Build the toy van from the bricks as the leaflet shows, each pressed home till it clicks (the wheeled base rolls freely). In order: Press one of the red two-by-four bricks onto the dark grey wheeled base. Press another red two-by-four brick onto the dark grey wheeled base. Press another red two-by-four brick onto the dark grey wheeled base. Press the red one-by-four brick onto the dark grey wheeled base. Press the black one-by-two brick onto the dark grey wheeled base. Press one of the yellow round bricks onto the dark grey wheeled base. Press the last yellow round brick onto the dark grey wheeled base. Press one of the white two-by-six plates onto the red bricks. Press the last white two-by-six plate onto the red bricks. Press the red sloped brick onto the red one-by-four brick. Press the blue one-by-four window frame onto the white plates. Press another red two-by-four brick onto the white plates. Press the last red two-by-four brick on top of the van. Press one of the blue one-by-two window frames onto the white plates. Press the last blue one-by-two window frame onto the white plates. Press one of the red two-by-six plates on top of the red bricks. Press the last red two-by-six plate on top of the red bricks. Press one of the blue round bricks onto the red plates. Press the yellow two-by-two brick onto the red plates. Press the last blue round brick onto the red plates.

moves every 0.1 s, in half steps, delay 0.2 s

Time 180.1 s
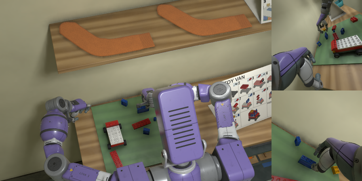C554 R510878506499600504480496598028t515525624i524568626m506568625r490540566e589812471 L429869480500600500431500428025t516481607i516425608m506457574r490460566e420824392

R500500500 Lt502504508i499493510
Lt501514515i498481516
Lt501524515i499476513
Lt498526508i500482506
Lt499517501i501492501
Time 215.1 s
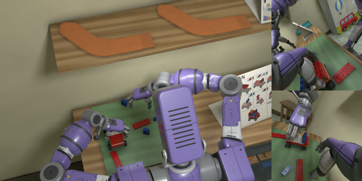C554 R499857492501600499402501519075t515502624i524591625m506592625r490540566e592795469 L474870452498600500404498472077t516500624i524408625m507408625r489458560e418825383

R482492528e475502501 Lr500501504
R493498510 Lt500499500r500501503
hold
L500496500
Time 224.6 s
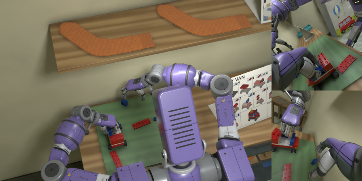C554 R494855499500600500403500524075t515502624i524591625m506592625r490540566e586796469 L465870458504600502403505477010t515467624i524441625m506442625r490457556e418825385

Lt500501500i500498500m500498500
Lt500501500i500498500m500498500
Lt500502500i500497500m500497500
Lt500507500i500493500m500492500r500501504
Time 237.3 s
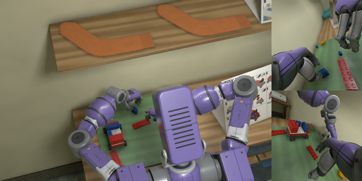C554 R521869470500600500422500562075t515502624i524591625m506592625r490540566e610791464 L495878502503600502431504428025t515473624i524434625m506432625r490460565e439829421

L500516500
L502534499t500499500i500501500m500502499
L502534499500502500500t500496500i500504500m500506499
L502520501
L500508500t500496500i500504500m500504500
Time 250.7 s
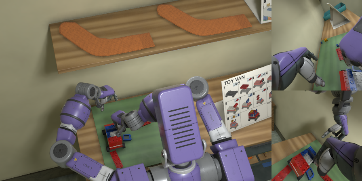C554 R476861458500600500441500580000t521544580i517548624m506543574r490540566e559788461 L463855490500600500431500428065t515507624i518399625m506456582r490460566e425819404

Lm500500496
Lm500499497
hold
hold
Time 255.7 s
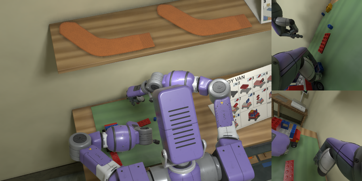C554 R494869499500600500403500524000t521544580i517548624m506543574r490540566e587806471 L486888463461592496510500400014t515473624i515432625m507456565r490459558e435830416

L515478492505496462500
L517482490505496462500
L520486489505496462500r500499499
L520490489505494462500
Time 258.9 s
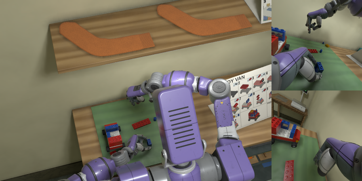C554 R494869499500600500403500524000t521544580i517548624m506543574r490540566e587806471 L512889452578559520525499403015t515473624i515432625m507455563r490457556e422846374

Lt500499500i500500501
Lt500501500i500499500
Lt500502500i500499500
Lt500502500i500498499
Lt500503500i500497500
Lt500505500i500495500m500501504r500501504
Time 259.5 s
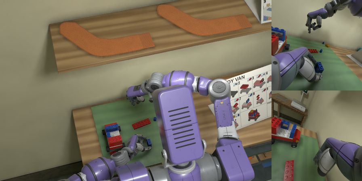C554 R494869499500600500403500524000t521544580i517548624m506543574r490540566e587806471 L512889452578559520525499403018t515476624i515430626m507455563r490457556e422846374

Lt500505500m500502507r500501505
Lm500502507r500501505
Lm500500506r500501505
L500492500m500499505r500501505
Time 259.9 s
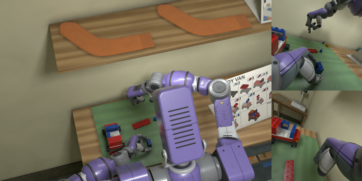C554 R494869499500600500403500524000t521544580i517548624m506543574r490540566e587806471 L512889452578559519525499403024t515481624i515425626m507457569r490458560e423846374

L500478500r500501504
L500466500
L500464500
L500472500
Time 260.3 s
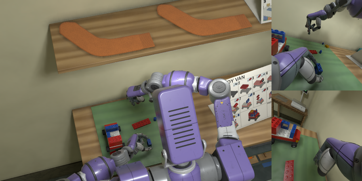C554 R494869499500600500403500524000t521544580i517548624m506543574r490540566e587806471 L512885452578559519525499403026t515481624i515425626m507456574r490459565e422845374

L500486500
L500496500
hold
hold
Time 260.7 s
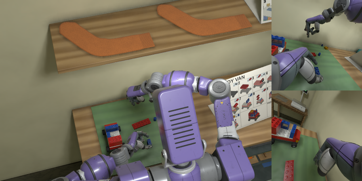C554 R494869499500600500403500524000t521544580i517548624m506543574r490540566e587806471 L512882452578559520525499403026t515481624i515425626m507456574r490459566e421843374

Lt500501500i500499500m500500501
Lt499508501i502491501m499499511
Lt499518502i504484502m498486535
Lt500526499i505476499m499463546
Lt501523498i506480498m501443537
Li505487497m502452516
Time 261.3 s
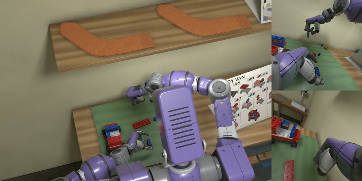C554 R494869499500600500403500524000t521544580i517548624m506543574r490540566e587806471 L512882452578559520525499403058t514498626i518407627m505444609r490459566e421843374

Lm501472502
hold
Lm500496500
hold
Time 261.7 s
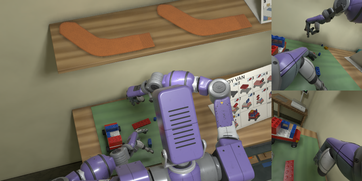C554 R494869499500600500403500524000t521544580i517548624m506543574r490540566e587806471 L512882452578559520525499403096t515512623i523395624m506395625r490459566e421843374

hold
L500486500499506504500
L499476502498512508500
L501478504499522512500
L501486504498528516500t499493501i500507501m500503499
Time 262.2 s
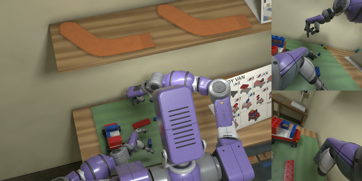C554 R494869499500600500403500524000t521544580i517548624m506543574r490540566e587806471 L512880452578561517523499403096t516512623i523395624m506393626r490459566e420840376

L501490504499532518500t499488501i500512501m500509499
L503492505500534521500t500485501i500515501m500512500e496446545
L503492503500532521500t500487500i500513500m500513500
L501492502503532520500t500488500i500512500m500513500
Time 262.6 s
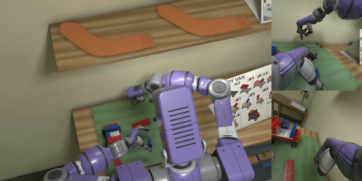C554 R494869499500600500403500524000t521544580i517548624m506543574r490540566e587806471 L512877453571571499500499400081t515501624i523407625m506402625r490459566e419830383

L501492502503532520500t500486500i500512500m500512500
L503492503505532518500t500485500i500512500m500512500
L503492503505534518500t500488500i500512500m500512500
L505492504507534519500t500491500i500505500m500512500
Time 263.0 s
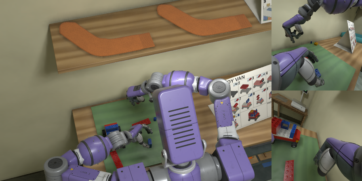C554 R494869499500600500403500524000t521544580i517548624m506543574r490540566e587806471 L512876453560579488480500402053t515487624i523420625m506416625r490459566e419821391

L505492504507532519500t500498500i500505500m500510500
L504494501507532519500t500498500i500503500m500505500
L504494501510534517500t500500499i500501500m501500500e511474528
L506494502512534516500t500494499i500503500m500501500r500500499
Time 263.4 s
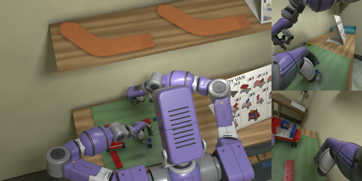C554 R494869499500600500403500524000t521544580i517548624m506543574r490540566e587806471 L512875453546586479458501409032t515477624i523429625m506430625r490459566e422816397

L505496504512532516500t500501500i500501500m500501500r500500501
L505498504512532516500t500496499i500503499m500503499r500500499
L506502502513532514500t500501501i501500500m500501500r500500501
L504504499515532513500t500497500i500501500m500501500
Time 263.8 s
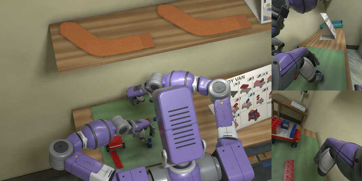C554 R494869499500600500403500524000t521544580i517548624m506543574r490540566e587806471 L512874453528593478436501423028t515475624i523432625m506431625r490460566e424813403

L504506499515532513500t501494499i500503500m500503500r500500498
L504504501516534511500t500501500i500499500m500500501r500501500
L504504499516534511500r500500501
L502504499518532509500m500498500e505496510
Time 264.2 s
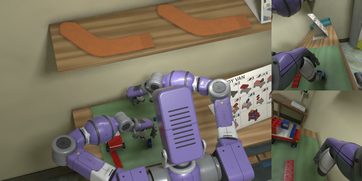C554 R494869499500600500403500524000t521544580i517548624m506543574r490540566e587806471 L513875454516597482422502438022t516471623i524434625m506433625r490460565e426813407

L501506498518532509500
L501506498517532507500
L502508499517532507500
L501510498517530505500
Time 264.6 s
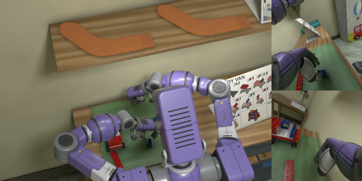C554 R494869499500600500403500524000t521544580i517548624m506543574r490540566e587806471 L513877454506600493408503461028t515475624i524432625m506432625r490460566e428813409

L501508498512520503500
hold
hold
hold
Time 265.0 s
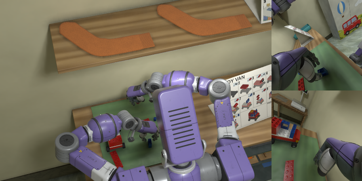C554 R494869499500600500403500524000t521544580i517548624m506543574r490540566e587806471 L513878454503600501403503475028t515475624i524432625m506432625r490460567e428814409

L502502501500508500500
L504504501500516500500
L506506502500520500500
L506506502500518500500e509502513
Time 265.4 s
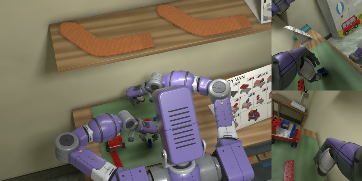C554 R494869499500600500403500524000t521544580i517548624m506543574r490540566e587806471 L513878454503600500402503480028t515475624i524432625m506432625r490460567e429815410

L504510501501510498500
L502514501
L500520500500500500500
L500518500t500497500i500502500m500502500
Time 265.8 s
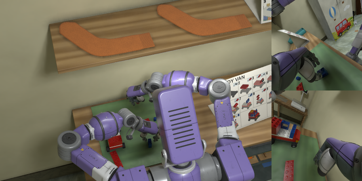C554 R494869499500600500403500524000t521544580i517548624m506543574r490540566e587806471 L514880454504600500401504488028t515475624i524432625m506432625r490460567e430816412

L500516500t500495500i500505500m500505500
L500512500
Lt500496500i500505500m500505500
Lt500497500i500505500m500505500
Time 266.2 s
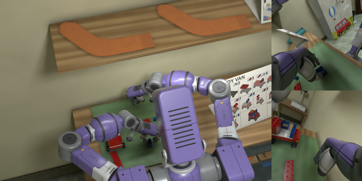C554 R494869499500600500403500524000t521544580i517548624m506543574r490540566e587806471 L514883454503600500401504488022t515471624i524435625m506435625r490460567e430818412

Lt500497500i500505500m500505500
Lt500496500i500505500m500505500
Lt500501500m500501500
Lt500495498i499502499m500502499r500500499
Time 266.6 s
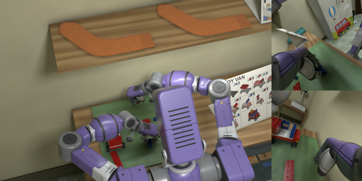C554 R494869499500600500403500524000t521544580i517548624m506543574r490540566e587806471 L514884454503600500401503488014t515469624i524440626m507440625r490460567e430818412

Lt501489496i499504498m499504497r500500497
Lt502484495i499505498m499506497
L500496500i499506498r500500497
L498476499t501487496r500500497
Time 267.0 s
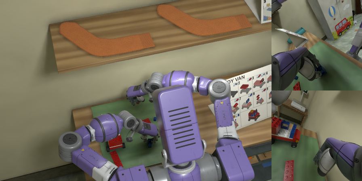C554 R494869499500600500403500524000t521544580i517548624m506543574r490540566e587806471 L514884454503600500401503488011t515468624i524441625m506441625r490459565e430818412

L491450502500496500500r500500497
L474426503500492500500r500500497e482462474
L455414506500492500500e474458459
L438418507501492498500r500499497e473464451
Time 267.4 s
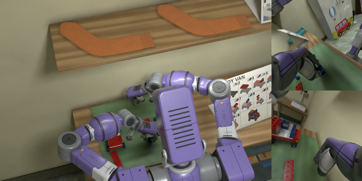C554 R494869499500600500403500524000t521544580i517548624m506543574r490540566e587806471 L513877454503600500401503487011t515467624i524441625m506441625r490459561e428814410

L424426510501490498500e469476441
L412438510500490500500e473486442
L405450512499490502500r500499498e475492443
L399466513500490500500e479496448
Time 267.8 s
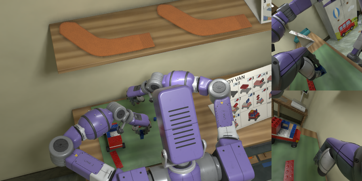C554 R494869499500600500403500524000t521544580i517548624m506543574r490540566e587806471 L497860456504600501402504479011t515467624i524441625m506441625r490458558e422808398

L405484512498492499500
L426504510
L452522507499496502500
L479522502
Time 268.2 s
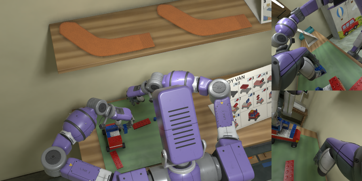C554 R494869499500600500403500524000t521544580i517548624m506543574r490540566e587806471 L479855458505600501404505474011t515467624i524441625m506441625r490458556e419809389

hold
hold
hold
hold
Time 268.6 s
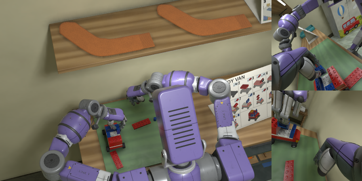C554 R494869499500600500403500524000t521544580i517548624m506543574r490540566e587806471 L475858459504600501404504473011t515467624i524441625m506441625r490458556e418810388

hold
L502498501
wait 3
L499516502497504497500
L499532504495506496500
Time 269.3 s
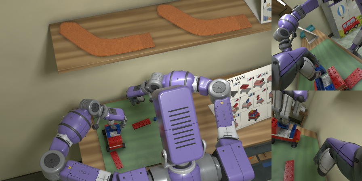C554 R494869499500600500403500524000t521544580i517548624m506543574r490540566e587806471 L475858459504600501404504473011t515467624i524441625m506441625r490458556e418810388

L499536502
L500532500
L501526498
L501524498
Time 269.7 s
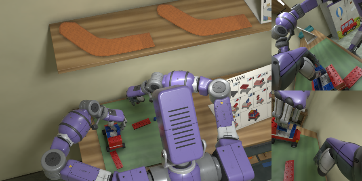C554 R494869499500600500403500524000t521544580i517548624m506543574r490540566e587806471 L475864459505600499403505475011t515467624i524441625m506441625r490458556e419813390

L501518498
L501514498i498507498r500499500
L501510498
L501508498
